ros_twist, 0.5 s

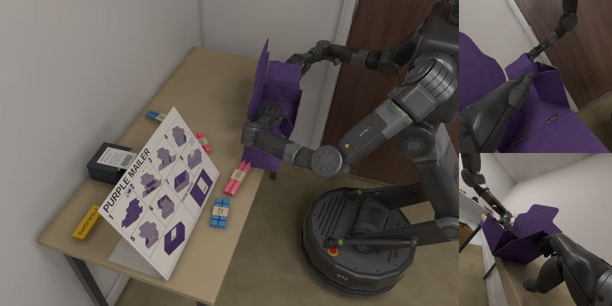R 497 -168 842, 26 72 -64, 21 60 77, 63, tips 15 8 124, 21 85 125, 4 86 125, -13 86 121, -27 88 109. L 451 136 788, -5 -47 -88, -12 88 -47, 28, tips 51 -106 74, 27 -143 97, 4 -153 102, -17 -145 97, -40 -123 85. Base. Camera 92 1179 1769, 33 -62 -71, -88 -48 1

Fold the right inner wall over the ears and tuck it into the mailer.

right_twist: {linear: {x: -0.003, y: 0.002, z: 0.001}, angular: {x: 0.00, y: 0.00, z: 0.00}}
right_gripper: {position: 0.063}
right_thumb: {thumb_x: 0.000, thumb_y: 0.000, thumb_z: 0.000}
right_index: {index_x: 0.000, index_y: 0.000, index_z: 0.000}
right_middle: {middle_x: 0.000, middle_y: 0.000, middle_z: 0.000}
right_ring: {ring_x: 0.000, ring_y: 0.000, ring_z: 0.000}
right_little: {little_x: 0.000, little_y: 0.000, little_z: 0.000}
left_twist: {linear: {x: 0.000, y: 0.000, z: 0.000}, angular: {x: 0.00, y: 0.00, z: 0.00}}
left_gripper: {position: 0.029}
left_thumb: {thumb_x: 0.000, thumb_y: 0.000, thumb_z: 0.000}
left_index: {index_x: 0.000, index_y: 0.000, index_z: 0.000}
left_middle: {middle_x: 0.000, middle_y: 0.000, middle_z: 0.000}
left_ring: {ring_x: 0.000, ring_y: 0.000, ring_z: 0.000}
left_little: {little_x: 0.000, little_y: 0.000, little_z: 0.000}
cmd_vel: {linear: {x: 0.000, y: 0.000}, angular: {z: 0.000}}
